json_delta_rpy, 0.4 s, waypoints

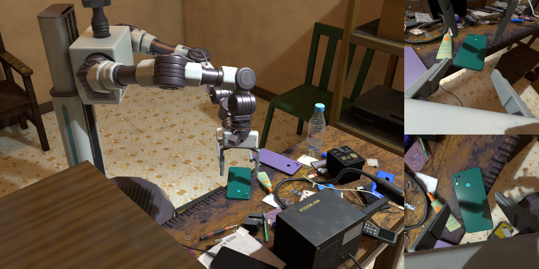R 587 -438 46, -2 -34 -94, -100 5 0, 100. L 577 -337 21, 14 -91 -40, -98 -7 -18, 94. Camera 564 -1512 874, -7 84 -53, 100 7 -3

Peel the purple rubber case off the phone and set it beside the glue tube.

{"right": {"position": {"x": 0.4, "y": -1.5, "z": -37.0}, "rotation": {"roll": 0.0, "pitch": 0.2, "yaw": 0.1}, "grip": 0.85}, "left": {"position": {"x": -0.1, "y": 0.1, "z": 0.0}, "rotation": {"roll": 0.0, "pitch": 0.0, "yaw": 0.1}}}
